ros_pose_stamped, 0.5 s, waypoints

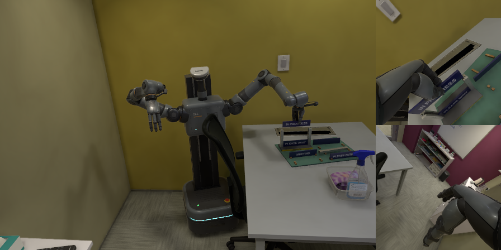R 481 -330 1111, 0 0 -100, 100 0 0, 96, tips 17 -13 122, 29 106 123, 6 107 125, -18 107 121. L 360 565 948, 0 1 -100, 95 -30 -1, 0, tips 17 -37 124, 24 -54 126, 6 -53 124, -13 -50 121. Base. Camera 1985 -307 1722, -92 9 -39, 13 99 -9
right_pose: {position: {x: 0.4806, y: -0.3302, z: 1.1110}, orientation: {x: -0.707, y: -0.707, z: 0.000, w: 0.000}}
right_gripper: {position: 0.0960}
right_thumb: {thumb_x: 0.0168, thumb_y: -0.0127, thumb_z: 0.1219}
right_index: {index_x: 0.0291, index_y: 0.1060, index_z: 0.1235}
right_middle: {middle_x: 0.0056, middle_y: 0.1070, middle_z: 0.1246}
right_ring: {ring_x: -0.0180, ring_y: 0.1068, ring_z: 0.1211}
left_pose: {position: {x: 0.3596, y: 0.5649, z: 0.9477}, orientation: {x: -0.806, y: -0.592, z: -0.004, w: 0.006}}
left_gripper: {position: 0.0000}
left_thumb: {thumb_x: 0.0170, thumb_y: -0.0372, thumb_z: 0.1242}
left_index: {index_x: 0.0240, index_y: -0.0536, index_z: 0.1259}
left_middle: {middle_x: 0.0056, middle_y: -0.0527, middle_z: 0.1236}
left_ring: {ring_x: -0.0129, ring_y: -0.0505, ring_z: 0.1213}
base: {forward: 0.0000, left: 0.0000, turn_left: 0.000}

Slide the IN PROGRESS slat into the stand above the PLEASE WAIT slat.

right_pose: {position: {x: 0.4806, y: -0.3304, z: 1.1110}, orientation: {x: -0.707, y: -0.707, z: 0.000, w: 0.000}}
left_pose: {position: {x: 0.3546, y: 0.5657, z: 0.9454}, orientation: {x: -0.786, y: -0.618, z: -0.001, w: 0.008}}
left_thumb: {thumb_x: 0.0231, thumb_y: -0.0771, thumb_z: 0.1022}
left_index: {index_x: 0.0220, index_y: -0.0285, index_z: 0.1142}
left_middle: {middle_x: 0.0056, middle_y: -0.0457, middle_z: 0.1206}
left_ring: {ring_x: -0.0119, ring_y: -0.0425, ring_z: 0.1173}
